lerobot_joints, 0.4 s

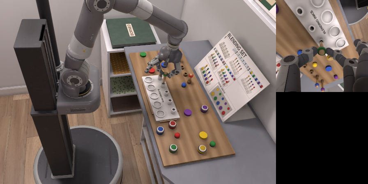R joints 4 12 13 112 -20 68 -159, 511 71 136, -4 2 -100, -87 50 5, 20, tips 0 -24 175, 30 94 176, 0 20 177, -30 103 173. Torso joints 693. Base. Camera 179 -943 1098, 13 67 -73, 99 -12 7
{"j1.pos": 3.7, "j2.pos": 12.2, "j3.pos": 12.9, "j4.pos": 112.1, "j5.pos": -19.8, "j6.pos": 68.2, "j7.pos": -159.3, "grip.pos": 13, "thumb_x.pos": 0.0, "thumb_y.pos": -23.6, "thumb_z.pos": 175.0, "index_x.pos": 30.3, "index_y.pos": 94.4, "index_z.pos": 176.3, "middle_x.pos": 0.0, "middle_y.pos": 20.2, "middle_z.pos": 177.1, "ring_x.pos": -30.3, "ring_y.pos": 103.2, "ring_z.pos": 173.3, "t1.pos": 692.9, "forward.pos": 0.0, "left.pos": 0.0, "turn_left.pos": 0.0}

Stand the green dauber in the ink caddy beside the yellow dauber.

{"j1.pos": 3.6, "j2.pos": 12.8, "j3.pos": 12.9, "j4.pos": 112.9, "j5.pos": -19.4, "j6.pos": 66.4, "j7.pos": -158.5, "grip.pos": 4, "thumb_x.pos": 0.0, "thumb_y.pos": -13.7, "thumb_z.pos": 171.5, "index_x.pos": 30.3, "index_y.pos": 94.2, "index_z.pos": 176.3, "middle_x.pos": 0.0, "middle_y.pos": 4.5, "middle_z.pos": 171.3, "ring_x.pos": -30.3, "ring_y.pos": 107.4, "ring_z.pos": 170.4, "t1.pos": 692.9, "forward.pos": 0.0, "left.pos": 0.0, "turn_left.pos": 0.0}
